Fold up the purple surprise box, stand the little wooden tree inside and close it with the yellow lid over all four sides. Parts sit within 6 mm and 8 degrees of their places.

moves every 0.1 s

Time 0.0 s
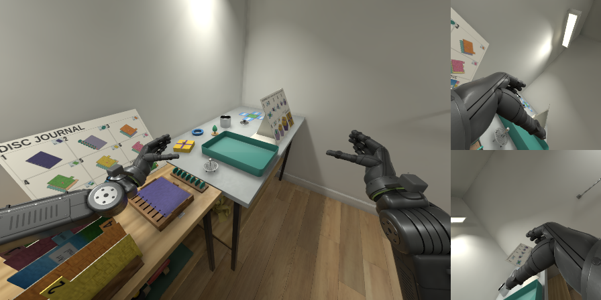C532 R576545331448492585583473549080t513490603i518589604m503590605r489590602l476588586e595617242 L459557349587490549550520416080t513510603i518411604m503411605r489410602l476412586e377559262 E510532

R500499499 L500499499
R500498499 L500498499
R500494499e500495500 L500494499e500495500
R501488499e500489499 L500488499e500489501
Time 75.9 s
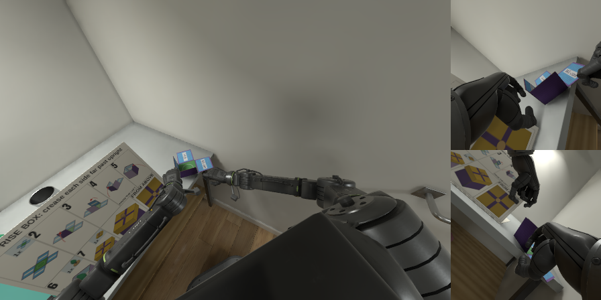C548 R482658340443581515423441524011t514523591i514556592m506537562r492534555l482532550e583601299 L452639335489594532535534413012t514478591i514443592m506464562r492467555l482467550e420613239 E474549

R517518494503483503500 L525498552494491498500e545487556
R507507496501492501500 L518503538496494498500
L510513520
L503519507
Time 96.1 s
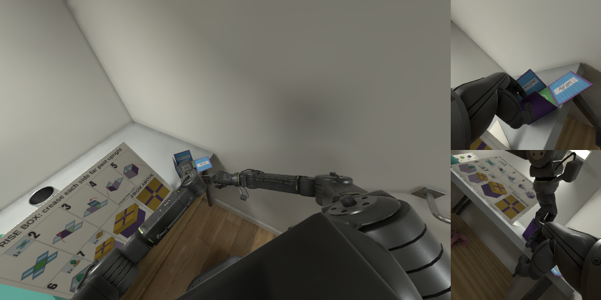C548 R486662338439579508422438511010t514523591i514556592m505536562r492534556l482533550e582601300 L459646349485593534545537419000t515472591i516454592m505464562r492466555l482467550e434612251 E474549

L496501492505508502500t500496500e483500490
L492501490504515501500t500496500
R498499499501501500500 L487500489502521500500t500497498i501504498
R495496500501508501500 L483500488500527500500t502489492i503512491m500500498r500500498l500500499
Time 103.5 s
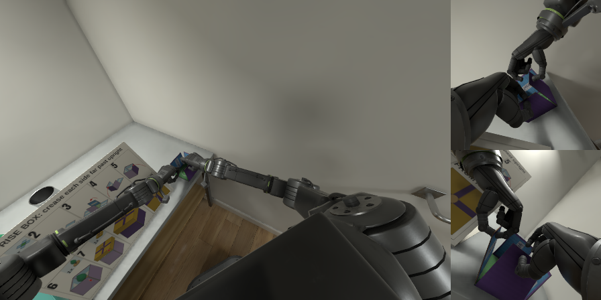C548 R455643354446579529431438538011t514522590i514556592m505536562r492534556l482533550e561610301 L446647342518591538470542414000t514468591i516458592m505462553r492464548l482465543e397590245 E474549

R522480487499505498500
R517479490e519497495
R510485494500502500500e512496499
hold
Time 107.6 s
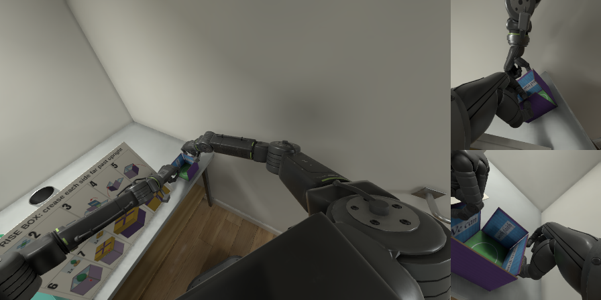C548 R456647371485598509414482548011t514523590i514556592m505536562r492534556l482533550e547589322 L447647343517591537470540414000t514468591i516458592m505462553r492464548l482465543e397590246 E474549

R511491510500501501500 L508498512489501506500t505478483r499499499
R515483502501502502500 L508498515484501508500
R522480485503504504500 L508499515482500509500
R531484469505505506500 L506499514483500509500
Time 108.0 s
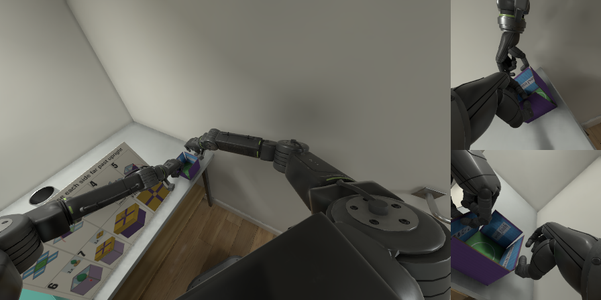C548 R461642371482598511416479551011t514523590i514556592m505536562r492534556l482533550e552588323 L449646347510597520466522409000t514468590i516458592m505462553r491464547l481465543e399577260 E474549

R537490455506507508500 L504500509488500507500
R540494447507508509500 L501500505493500504500
R542497443507509510500 L500500501
R542498441507509510500
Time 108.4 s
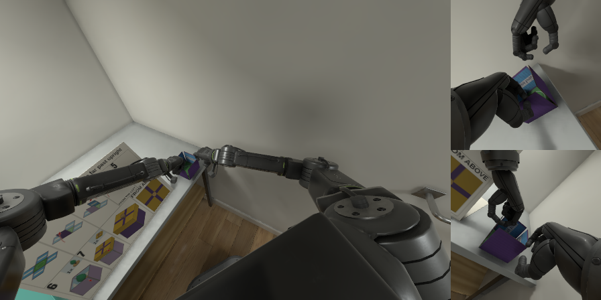C548 R473640356475595520423468555011t514523590i514556592m505536562r492534556l482533550e572596311 L449646349505599512465513407000t515468590i516458592m505462553r491464547l481465543e404567268 E474549

R542499441507509510500
R541499443508508510500
R538499449507507509500e541510443
R532499457506506508500e532505450
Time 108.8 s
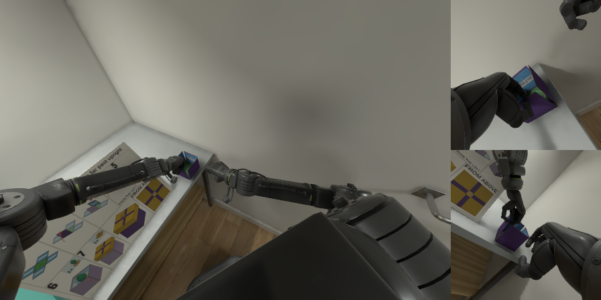C548 R488639336466589531434453559011t514523590i514556592m505536562r492534556l482533550e589602292 L449646349505599512465513407000t515468590i516458592m505462553r491464547l481465543e404567268 E474549

R520500472
R509500485
R502500495501501501500
Lt506478484
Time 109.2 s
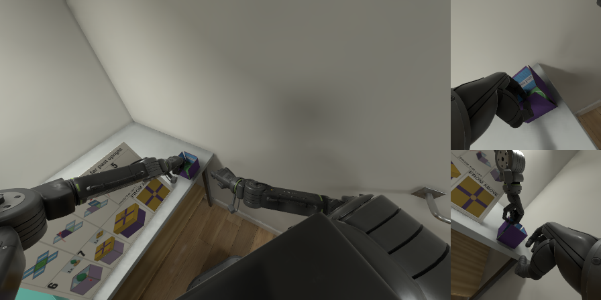C548 R491639331464587534437450560011t514523590i514556592m505536562r492534556l482533550e595603283 L449646349505599512465513407000t515468590i516458592m505462553r491464547l481465543e404567268 E474549

R500500499
hold
L501501500t503488493i503512491
L502501502t499500500i500501500
L503501505t500501500i500499500
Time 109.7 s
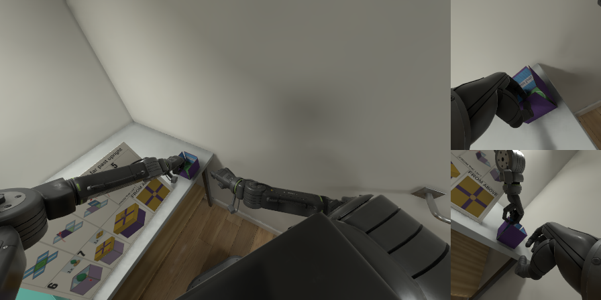C548 R491639331464586535438450560011t514523590i514556592m505536562r492534556l482533550e595603283 L450646350505599512465513407000t514468590i516458592m505462553r491464547l481465543e404567269 E474549

L504500507t500502500i500498501
L504499508t501503500i500497501
L504498507i500497500
L503493504t500508500i499490499m500501503r500502502l500501503
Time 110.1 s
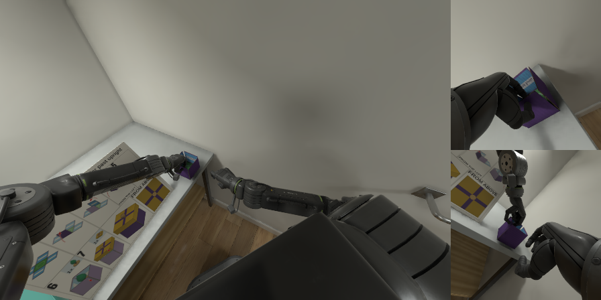C548 R491639331464586535438450560011t514523590i514556592m505536562r492534556l482533550e595603283 L451646352505599511465513407000t515470590i516456593m505462553r491464547l481465543e407567271 E474549

L500484499t499510500i498488499m500500505r500501502
L496478489501500499500t499507500m500500505r500502506l501502505
L492476476503500497500t500502500m500500505r500500504l500500503
L489481459507500492500m500501504r500500502
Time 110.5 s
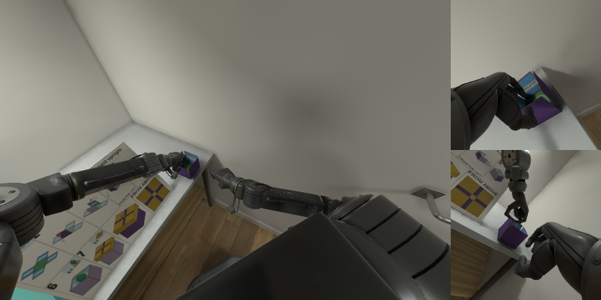C548 R491639330463586535438450560011t514523590i514556592m505536562r492534556l482533550e594603282 L451641351505599512465513407013t514479590i514444592m505462558r491466551l482467547e402564268 E474549

L485489440512500487500m500501504r500500502l500500501
L482498426517500481500l501500501
L480504417520499478500
L479508417520498479500r500500502l500500501
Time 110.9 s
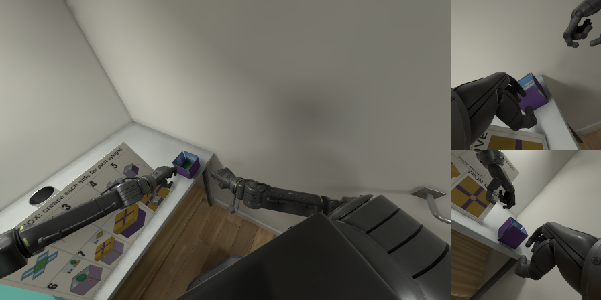C548 R492639331463586535438450560011t514523590i514556592m505536562r492534556l482533550e595603283 L446638329524593529471536411012t515478590i514443592m505464562r491466554l482466548e387579239 E474549

L479510421518497482500
L480511426515495486500
L478511430510489492500r500501501l501500501
L476511432505482497500
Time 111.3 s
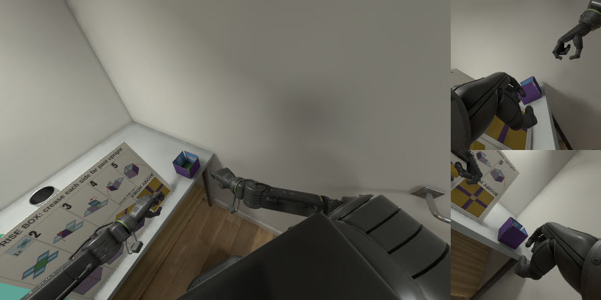C548 R492639331463586535438450560011t514523590i514556592m505536562r492534556l482533550e595603283 L440640304537580547484555418012t515478590i514443592m505464562r491466555l481466549e391594201 E474549

L472510431501475502500
L469510429497468505500l500501500
L465509427494464508500e585501408
L462509425493461509500l500501500e597495419
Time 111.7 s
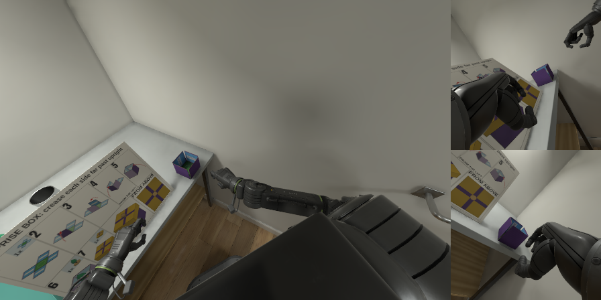C548 R491639331464586535438450560011t514523590i514556592m505536562r492534556l482533550e595603283 L429643282518581555509554417012t515478590i514443592m505464562r491467556l482467550e411598168 E474549

L458506425493461510500e604489434
L454502426493461510500
L451498428494463509500
L449495431495464509500
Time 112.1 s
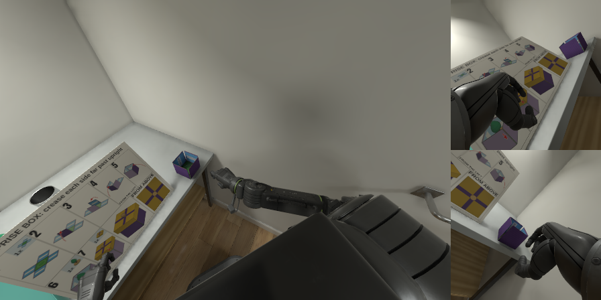C548 R491639331463586535438450560011t514523590i514556592m505536562r492534556l482533550e594603284 L413644257486586550540551424012t515478590i514443592m505464562r491467556l482467550e444594149 E474549

L448493434495465509500
L446493438494465510500e564499507
L443494449492468511500e538509513
L439495467489472512500
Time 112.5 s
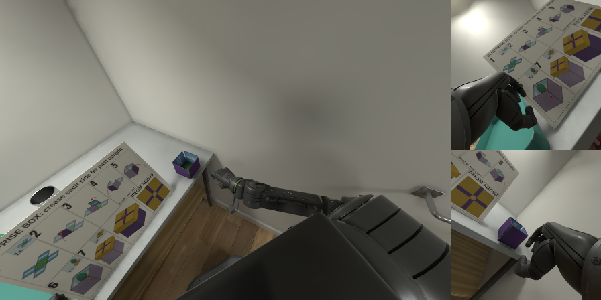C548 R491639331463586535438450560011t514523590i514556592m505536562r492534556l482533550e594603284 L396642238463585536559552438012t515478590i514443592m505464562r491467556l482467550e465592149 E474549

L441496489487478511500
L450498510488484509500
L468499523491490506500
L488500529
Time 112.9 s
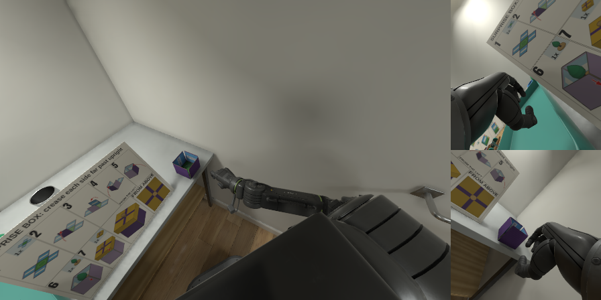C548 R491639331464586535438450560011t514523590i514556592m505536562r492534556l482533550e594603284 L377640234447583515567552447012t515478590i514443592m505464562r491467556l482467550e457602156 E474549

L504499529
L511499527
L512499525e498513515
L510499522e494510511
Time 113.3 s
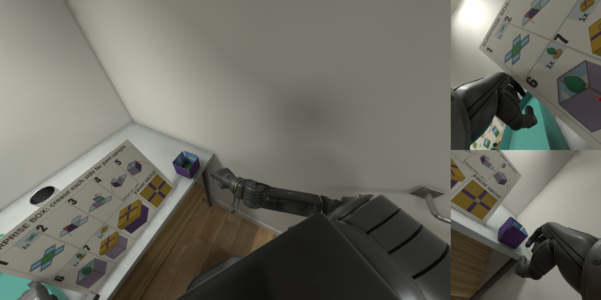C548 R491639331464586535438450560011t514523590i514556592m505536562r492534556l482533550e594603284 L377640244445583510567552447012t515478590i514443592m505464562r491467556l482467550e455609163 E474549

L501500510e489503503
L487500493500499499500e484495493
L469499479500497496500
L452497474501494492500
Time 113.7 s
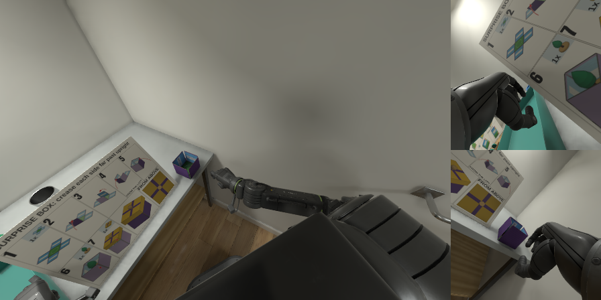C548 R491639331463586535438450560011t514523590i514556592m505536562r492534556l482533550e594603283 L375640245446583510569551448012t515478590i514443592m505464562r491467556l482467550e450608162 E474549

L439495478501490488500
L431492485501487485500e433487503
L428490490501485483500e428485512
L427489493501485482500e428483518
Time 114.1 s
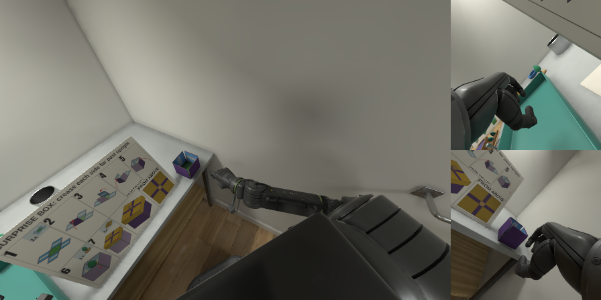C548 R491639331464586535438450560011t514523590i514556592m505536562r492534556l482533550e594603284 L353639239459591505582539459012t515478590i514443592m505464562r491467556l482467550e429604162 E474549

L431490494501485483500e436482522
L439491495501487485500
L455492496501490489500
L475494497500494494500
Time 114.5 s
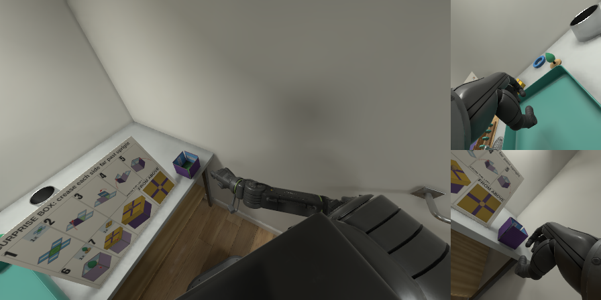C548 R492639331464586535438450560011t514523590i514556592m505536562r492534556l482533550e595603283 L332636237477597501593523473012t515478590i514443592m505464562r491467556l482467550e410598169 E474549

hold
hold
hold
hold
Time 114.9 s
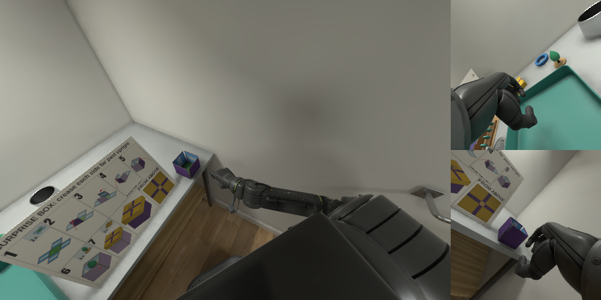C548 R491639331464586535438450560011t514523590i514556592m505536562r492534556l482533550e595603283 L329636237478598500595521475012t515478590i514443592m505464562r491467556l482467550e408597171 E474549

hold
Lt500502504i500497505m500500504
Lt500510511i498487511m499498517
Lt501523514i502476513m499480536
Lt499526509i505474507m500454537
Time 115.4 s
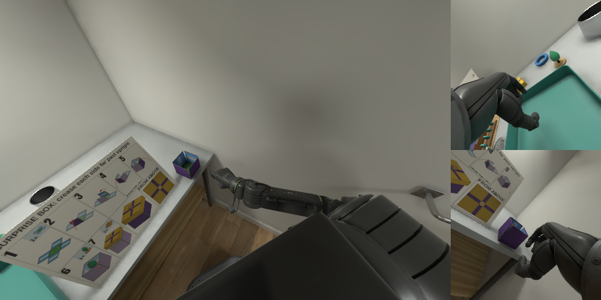C548 R491639331464586535438450560011t514523590i514556592m505536562r492534556l482533550e595603283 L330636237478598500594521475030t515488601i513429603m504462581r491467556l482467550e408597171 E474549

Lt499522503i506483501m501454525
Lt498511499i505492499m501465508
Lt499506499i502497499m501484500
hold
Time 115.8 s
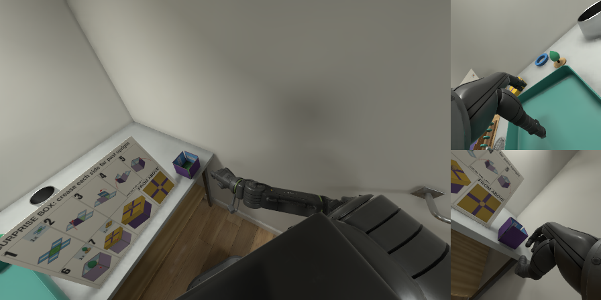C548 R491639331464586535438450560011t514523590i514556592m505536562r492534556l482533550e595603283 L330636237478598500594521475080t513509604i520411604m505413606r491467556l482467550e408597171 E474549

hold
B500501498
B501510490
B502524475
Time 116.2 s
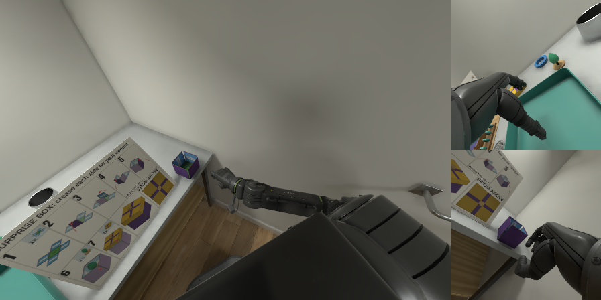C548 R491639331463586535438450560011t514523590i514556592m505536562r492534556l482533550e593603283 L329635236478598500594521475080t513511603i520411604m505411605r491467556l482467550e407597170 E474549

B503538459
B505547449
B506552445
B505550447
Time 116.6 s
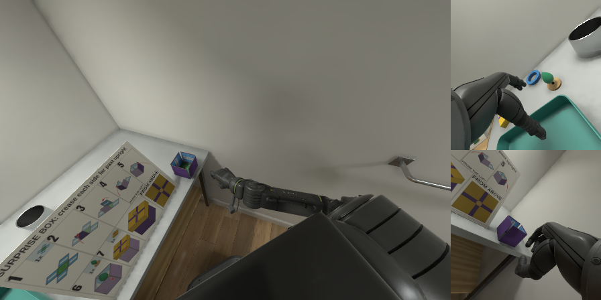C548 R492639331464586535438450560011t514523590i514556592m505536562r492534556l482533550e596603287 L330636237478598500594521475080t513511603i520411604m505411605r491467556l482467550e412597171 E474549

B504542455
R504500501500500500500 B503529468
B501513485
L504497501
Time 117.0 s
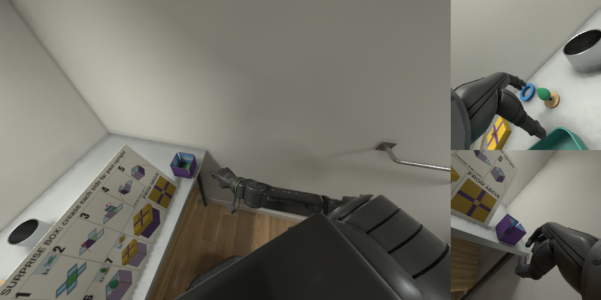C548 R493639332464587535437450560011t514523590i514556592m505536562r492534556l482533550e597603284 L331636237479598500595521475080t513511603i520411604m505411605r491467556l482467550e410597171 E474549

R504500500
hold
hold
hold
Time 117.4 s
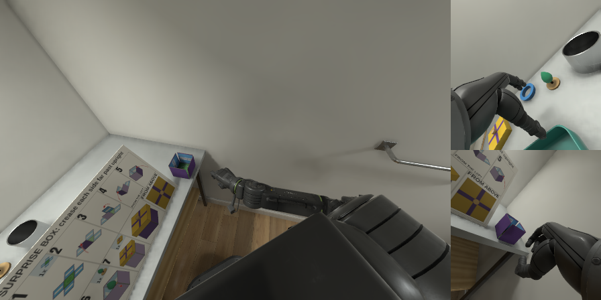C548 R491639331464587535437450560011t514523590i514556592m505536562r492534556l482533550e595603283 L329636237478598500594521475080t513511603i520411604m505411605r491467556l482467550e408597171 E474549

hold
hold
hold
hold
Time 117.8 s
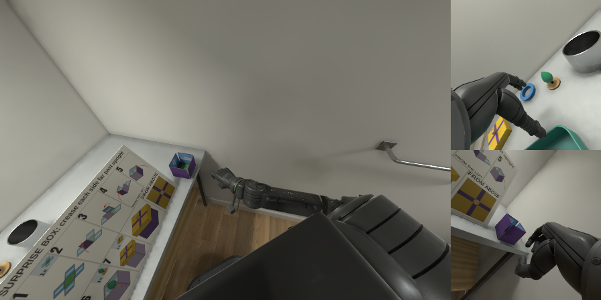C548 R491639331464587535437450560011t514523590i514556592m505536562r492534556l482533550e594603283 L329636237478598500594521475080t513511603i520411604m505411605r491467556l482467550e408597171 E474549

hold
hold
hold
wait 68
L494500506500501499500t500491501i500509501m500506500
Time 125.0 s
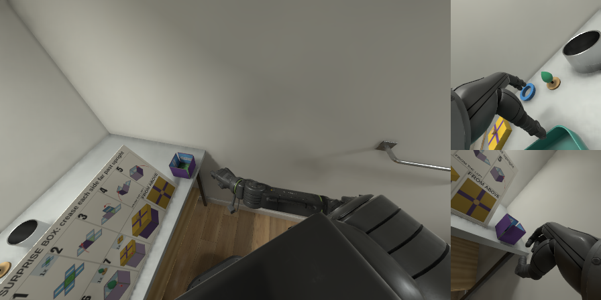C548 R492639331464587535437450560011t514523590i514556592m505536562r492534556l482533550e595603284 L329636237478598500594521475080t513510603i520411604m505411605r491467556l482467550e408597171 E474549

L487500513499502497500t500485501i500515501m500511500
L479500520498503495500t499485501i500515501m500513500
L474500525498503494500t499489500i500506500m500512500
L471500527498504494500i500505500m500505500
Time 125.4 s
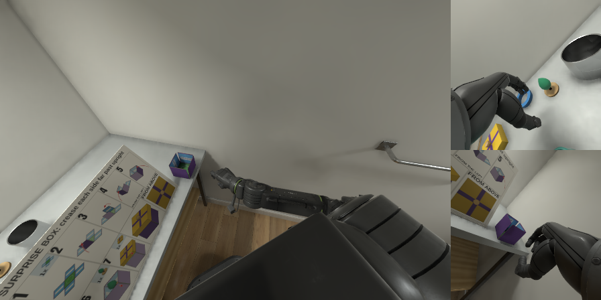C548 R492639331464587535437450560011t514523590i514556592m505536562r492534556l482533550e595603283 L322637244484599499595515471055t512494605i520426605m505426605r491467556l482467550e401595177 E474549

L470500528498504494500t500497500m500505500
L470500527498504494500t501493500i500504500r500499499
L471501526499504494500t500499500i500501500m500502500r500499500
L476507523499504495500t500501500m500501500
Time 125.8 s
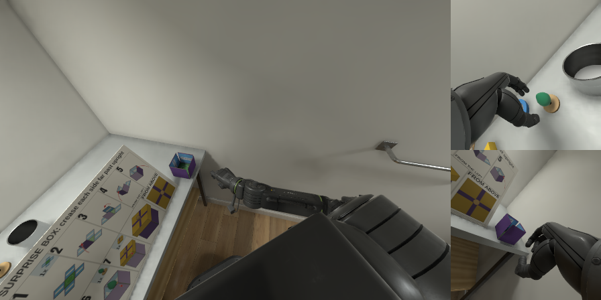C548 R492639331464587535437450560011t514523590i514556592m505536562r492534556l482533550e595603283 L313637252491600497594507467047t513489605i520430605m505429605r491466555l482467550e391592191 E474549

L482514518499503496500
L490524511
L496531506
L500533502
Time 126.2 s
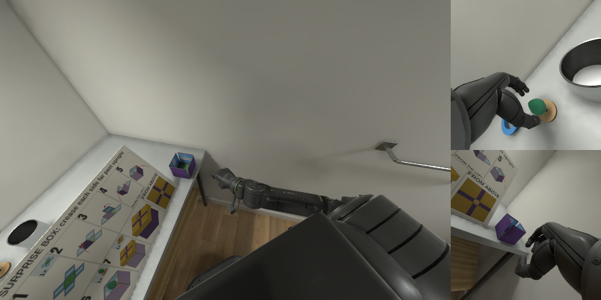C548 R492639331464587535437450560011t514523590i514556592m505536562r492534556l482533550e595603283 L308645256495600496594503465050t513492605i520430605m505429605r491466556l482467550e389592201 E474549

L501529501
L501518500
hold
L501502499
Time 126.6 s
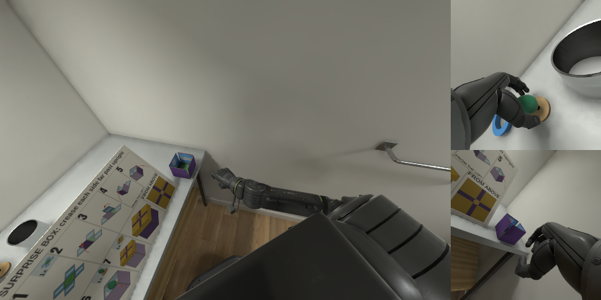C548 R492639331464587535437450560011t514523590i514556592m505536562r492534556l482533550e595603283 L308652257495600496593504465050t513492605i520430605m505429605r491466556l482467550e391595205 E474549

hold
hold
hold
Lt500495500i500506500m500505500
Lt500489500i500511500m500511500
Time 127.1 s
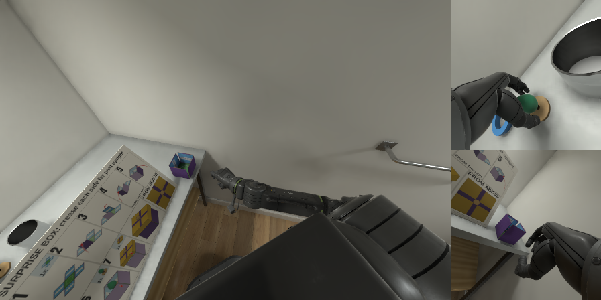C548 R492639331464587535437450560011t514523590i514556592m505536562r492534556l482533550e595603283 L308653257495600496593504465045t513490605i520432605m505431605r491466556l482467550e391595205 E474549

Lt500488500i500512500m500512500
Lt500496500i500501500m500505500
Lt500496499i500502499m500501499r500500499
Lt501491498i500504499m500502499r500500497l501499498
Lt501489498i500506499m500505499
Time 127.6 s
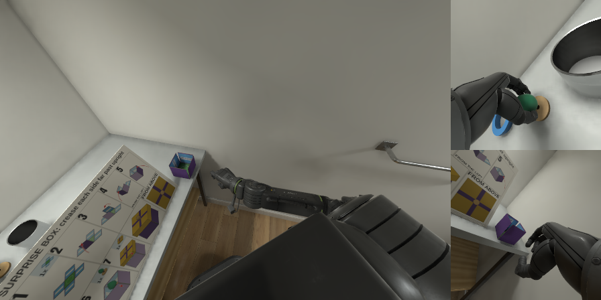C548 R492639331464587535437450560011t514523590i514556592m505536562r492534556l482533550e595603283 L308653257495600496593504465031t513482604i520439605m505438605r491466555l482467549e391595205 E474549

Lm500505499
L501496500t500490498i499506499m500507498r500500498l500500498
L501492500t500489498i499507499r500500498
L502482500501502501500r500500498l500500498
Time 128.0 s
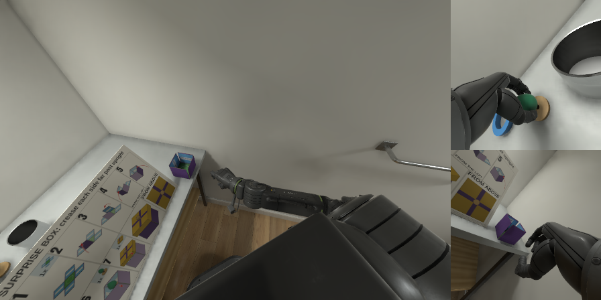C548 R492639331464587535437450560011t514523590i514556592m505536562r492534556l482533550e595603283 L308652257495600496593504465029t513482604i520440605m506439605r491466552l482467547e391595205 E474549

L505467500502506503500t501489498i499506499r500500498l500500498
L509451501503511504500
L515437504503516505500r500500498l500499498
L522433511503518505500
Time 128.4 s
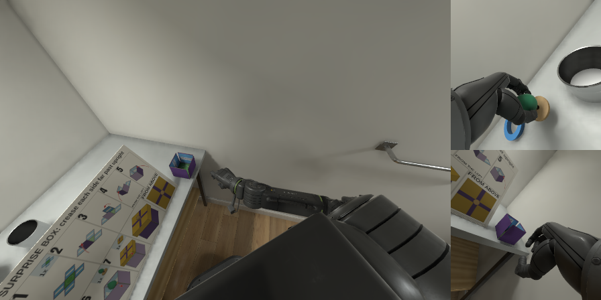C548 R492639331464587535437450560011t514523590i514556592m505536562r492534556l482533550e595603283 L310638258490599499589509455029t513482604i520441605m506440605r492466550l482466545e390591195 E474549

L531437522502519503500e492474475
L540447533500518500500r500499498l500499499e491478488
L548456543498518498500
L553462548497517497500
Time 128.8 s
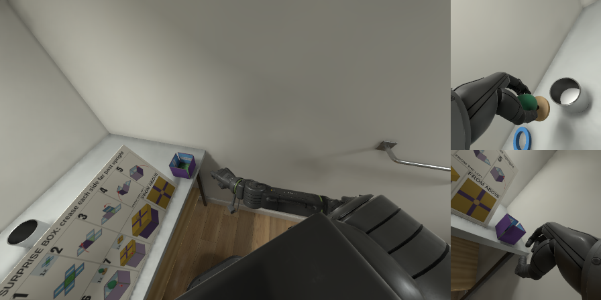C548 R492639331464587535437450560011t514523590i514556592m505536562r492534556l482533550e595603284 L322619268487599502577511438029t513482604i520441605m506440605r492465548l481465543e387583189 E474549

L555464551497517496500
L556465551498517496500e491494526
L557464551498517496500e487485528
L559464548499517497500e485476525
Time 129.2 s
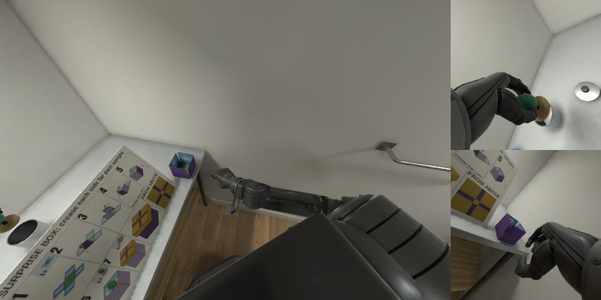C548 R492639331464587535437450560011t514523590i514556592m505536562r492534556l482533550e595603283 L340607285491600501564506423029t513482604i520441605m506440605r492465547l481465543e383580197 E474549

L560463543501516498500e485470520
L562461536503515500500e488473516
L565460531506515501500e491478515
L567459528507515502500e492479515
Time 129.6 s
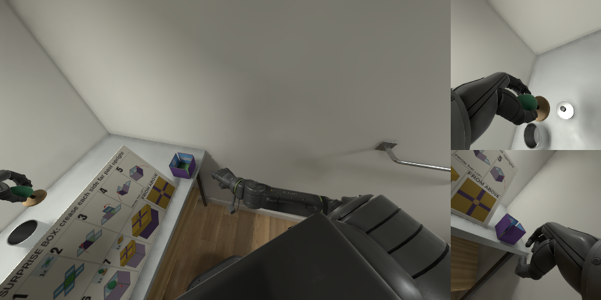C548 R492639331464587535437450560011t514523590i514556592m505536562r492534556l482533550e595603283 L361595299491600504549508413029t513482604i520441605m506440605r492465547l481465543e379571203 E474549

L568459528508514502500e493481520
L568459527508514502500e494481525
L567460527508514502500e495479529
L567461528508514502500e496476533
